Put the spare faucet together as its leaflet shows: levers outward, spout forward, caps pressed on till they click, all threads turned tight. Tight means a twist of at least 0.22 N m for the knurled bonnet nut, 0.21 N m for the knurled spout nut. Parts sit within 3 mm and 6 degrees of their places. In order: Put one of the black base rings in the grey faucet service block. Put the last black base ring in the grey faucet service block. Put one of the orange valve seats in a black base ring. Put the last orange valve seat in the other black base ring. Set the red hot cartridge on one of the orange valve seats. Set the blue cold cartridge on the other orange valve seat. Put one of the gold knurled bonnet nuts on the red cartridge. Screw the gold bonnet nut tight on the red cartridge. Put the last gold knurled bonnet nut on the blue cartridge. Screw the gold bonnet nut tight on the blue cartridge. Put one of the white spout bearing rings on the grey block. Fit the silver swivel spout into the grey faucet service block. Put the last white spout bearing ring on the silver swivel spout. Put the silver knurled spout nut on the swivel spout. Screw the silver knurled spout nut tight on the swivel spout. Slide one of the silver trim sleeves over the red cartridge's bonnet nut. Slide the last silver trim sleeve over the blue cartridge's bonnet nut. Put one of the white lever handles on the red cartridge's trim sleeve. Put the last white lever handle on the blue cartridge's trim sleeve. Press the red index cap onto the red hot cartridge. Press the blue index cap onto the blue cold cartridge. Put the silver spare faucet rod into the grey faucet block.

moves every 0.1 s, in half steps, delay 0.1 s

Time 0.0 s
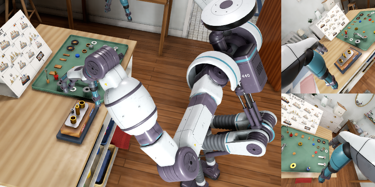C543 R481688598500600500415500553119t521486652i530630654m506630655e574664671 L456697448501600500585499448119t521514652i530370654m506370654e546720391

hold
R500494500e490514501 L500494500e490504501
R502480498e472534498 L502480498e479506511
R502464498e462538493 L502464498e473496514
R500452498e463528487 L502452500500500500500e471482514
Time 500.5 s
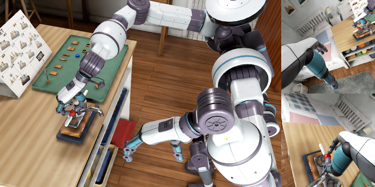C543 R437742468499600500412499453009t525536634i527574636m509556579e505677587 L521677370500600501600500495119t521514652i530370654m506370654e613712363

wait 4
R500502500
R500500500
R500498500
R500496500t500511495i501491496m500500499
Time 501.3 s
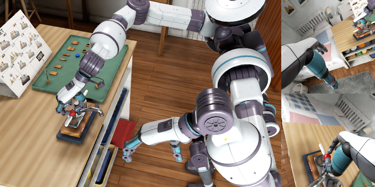C543 R437742468500600500412500453009t525536634i527574636m509556579e505677587 L520677369500600501600500495119t521514652i530370654m506370654e613712363

Rt500508497i501495498
hold
Rt500509496i501494497
Rt500510496i501493497
Rt500510495i501492496
Rt500512494i501491495
Rt500509496i501493497
Rt500503499i500497499
Rt500499500i501500500
Ri500501500
Rt500499500i500502500
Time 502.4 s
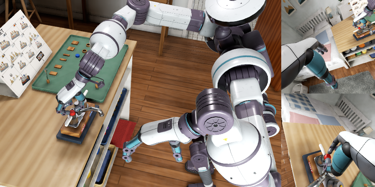C543 R437741468500600500412500453009t524536634i527574636m509556578e505677587 L520677369500600501600500495119t521514652i530370654m506370654e613712363

Rt500498500
Rt500496499i499507499m500499506
Rt500494500i499509499m500498509
Rt500494499i499510499m500499510
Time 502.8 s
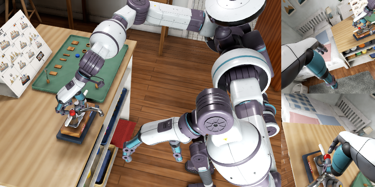C543 R437741468500600500412500453015t524532634i526580635m509554583e505677587 L520677369500600501600500495119t521514652i530370654m506370654e613712363

Rt500497500i499506500m500500508
Rt500500499m500500506
hold
R500498500t500501500
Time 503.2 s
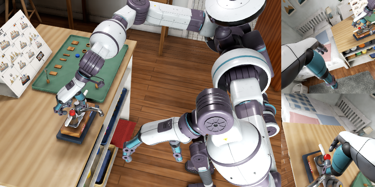C543 R437741468500600500412500453020t524530633i525586635m509554592e505677587 L520677369500600501600500495119t521514652i530370654m506370654e613712363

R500486502
R500474506
R496466526
R493464548e505478542
